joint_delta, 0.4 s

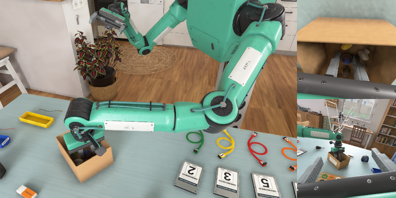R joints 31 29 -16 124 -106 54 -37, 573 -90 332, 49 87 -7, 81 -42 40, 110. L joints 62 30 -56 60 72 -86 -58, 753 264 26, 4 -24 -97, 98 18 0, 29. Torso joints 614. Camera 736 787 589, -30 -76 -58, -93 38 -1

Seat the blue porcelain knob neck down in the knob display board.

L500497500494499502496500
